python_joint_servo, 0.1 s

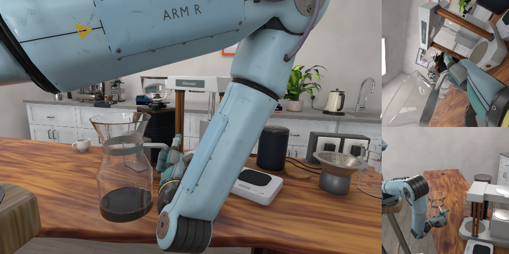R joints 57 65 7 138 -85 -98 77, 584 -146 170, 38 88 28, 92 -39 -2, 0, tips 55 100 78, 23 46 56, 5 45 53, -12 44 54, -29 48 72. Torso joints 709. Camera 108 -341 345, 96 18 -22, 19 -98 3
arm.servo_j([0.987, 1.141, 0.131, 2.407, -1.480, -1.716, 1.339])
arm.gripper.move(0.000)
arm.move_thumb(0.055, 0.100, 0.078)
arm.move_index(0.023, 0.046, 0.056)
arm.move_middle(0.005, 0.045, 0.053)
arm.move_ring(-0.012, 0.044, 0.054)
arm.move_little(-0.029, 0.048, 0.072)
torso.move(0.709)

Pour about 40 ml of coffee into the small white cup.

arm.servo_j([0.990, 1.100, 0.139, 2.436, -1.470, -1.716, 1.370])
arm.move_index(0.023, 0.048, 0.055)
arm.move_middle(0.005, 0.047, 0.053)
arm.move_ring(-0.013, 0.045, 0.052)
arm.move_little(-0.029, 0.047, 0.071)
